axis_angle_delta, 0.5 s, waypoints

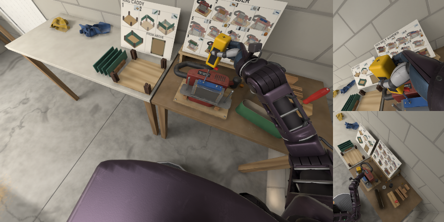R 558 -23 341, 33 90 -29, 94 -35 0, 36, tips 13 12 105, 18 61 106, 4 61 105, -10 62 102, -23 62 92. Base. Head 19 61. Camera 112 19 626, 46 15 -88, 32 -95 0

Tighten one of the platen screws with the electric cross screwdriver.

position: 0.0 0.0 -0.4; rotation: -0.48 0.86 -0.18 0.5; gripper: 2.2; thumb: -0.3 1.8 -0.3; index: -0.1 -0.9 -0.1; middle: 0.0 -0.8 -0.2; ring: -0.1 -0.2 0.0; little: 0.0 0.0 0.0
base: 0.0 0.0 0.0
